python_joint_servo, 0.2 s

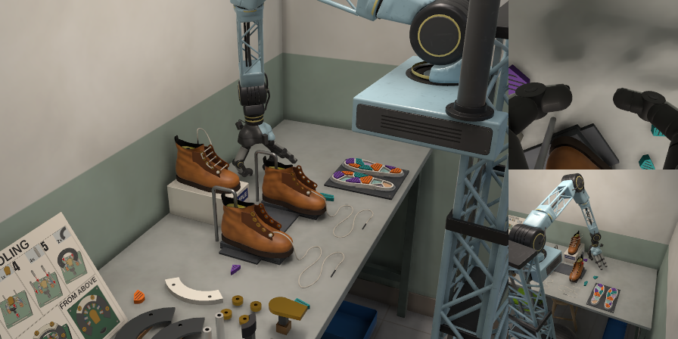R joints -3 69 -17 101 49 19 63, 660 -119 53, -2 -3 -100, -40 -92 3, 40, tips 0 -33 158, 30 122 159, 0 30 160, -30 125 157. Torso joints 794. Camera -323 1329 945, 51 -73 -45, -83 -55 -3
arm.servo_j([-0.056, 1.199, -0.294, 1.760, 0.856, 0.329, 1.094])
arm.gripper.move(0.040)
arm.move_thumb(0.000, -0.033, 0.158)
arm.move_index(0.030, 0.122, 0.159)
arm.move_middle(0.000, 0.030, 0.160)
arm.move_ring(-0.030, 0.125, 0.157)
torso.move(0.794)

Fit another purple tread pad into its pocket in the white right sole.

arm.servo_j([-0.196, 1.252, -0.365, 1.712, 0.979, 0.388, 1.407])
arm.move_index(0.030, 0.125, 0.157)
arm.move_ring(-0.030, 0.124, 0.157)
